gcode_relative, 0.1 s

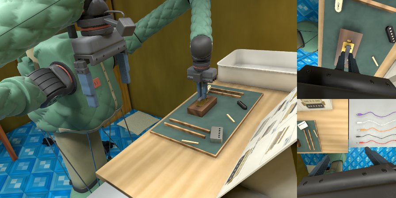R 561 -401 329, 0 0 -100, 0 -100 0, 110. L 620 93 76, 0 -1 -100, 98 -21 0, 12. Camera 866 -745 515, -47 76 -45, 88 46 -13

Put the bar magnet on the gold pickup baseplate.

T2 G91 G1 X0.9 Y-0.1 Z-2.9 A0.0 B0.0 C0.0 S0.0
